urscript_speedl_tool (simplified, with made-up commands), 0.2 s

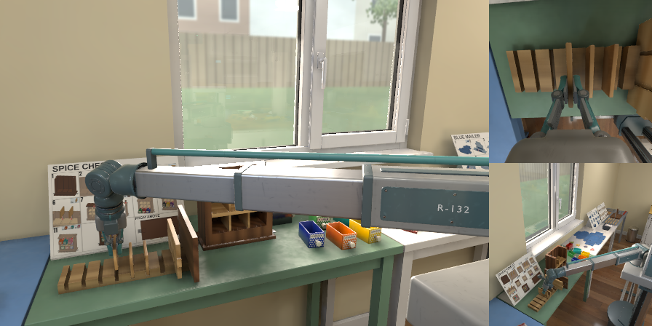R -353 433 837, -11 95 29, 94 0 33, 7. Base. Camera 1318, 0 23 97, 100 0 0

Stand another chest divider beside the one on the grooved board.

speedl(in_tool([0.060, 0.110, -0.171, 0.00, 0.00, 0.00]), a=5)
rq_move(255)
set_base([0.000, 0.000, 0.00])
